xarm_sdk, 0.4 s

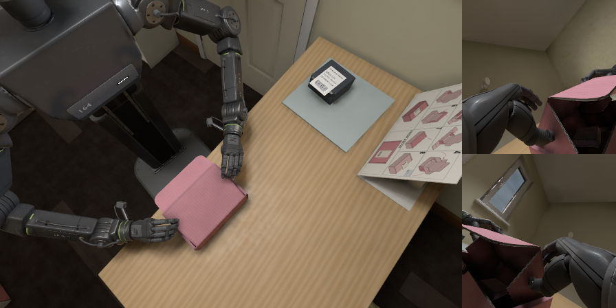R 431 -106 903, 40 75 -53, 50 31 81, 28, tips 12 22 103, 17 64 106, 3 62 105, -10 59 102, -23 61 92. L 424 110 915, 43 -70 -56, -57 27 -78, 48, tips 13 -9 105, 18 -70 106, 3 -70 106, -11 -70 103, -23 -71 92. Base. Camera 651 18 1669, -31 18 -93, 67 74 -8
right.set_servo_cartesian([430.7, -106.2, 902.7, 123.3, -14.8, 142.4])
right.set_gripper_position(297)
right.move_thumb(12.1, 22.4, 102.9)
right.move_index(17.5, 64.2, 105.7)
right.move_middle(3.2, 62.2, 104.9)
right.move_ring(-10.1, 58.5, 102.0)
right.move_little(-23.3, 60.7, 91.8)
left.set_servo_cartesian([423.7, 109.8, 914.9, -125.9, -16.5, -136.9])
left.set_gripper_position(505)
left.move_thumb(12.6, -9.4, 104.6)
left.move_index(17.7, -70.0, 105.7)
left.move_middle(3.3, -69.9, 105.6)
left.move_ring(-10.6, -70.5, 102.5)
left.move_little(-22.7, -70.6, 91.9)
base.move(0.0, 0.0, 0.0)

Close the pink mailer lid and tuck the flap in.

right.set_servo_cartesian([445.5, -123.1, 933.3, 134.5, -18.0, 137.3])
right.set_gripper_position(537)
right.move_thumb(12.9, 4.8, 104.5)
right.move_index(17.5, 76.1, 105.6)
right.move_middle(3.2, 73.1, 105.3)
right.move_ring(-10.1, 72.6, 102.0)
right.move_little(-23.3, 74.4, 91.8)
left.set_servo_cartesian([431.7, 137.7, 937.1, -142.7, -18.8, -125.1])
left.set_gripper_position(633)
left.move_thumb(12.8, -2.8, 104.7)
left.move_index(17.7, -75.6, 105.5)
left.move_middle(3.3, -75.4, 105.6)
left.move_ring(-10.5, -76.4, 102.4)
left.move_little(-23.0, -77.7, 90.4)
base.move(0.0, 0.2, 0.0)
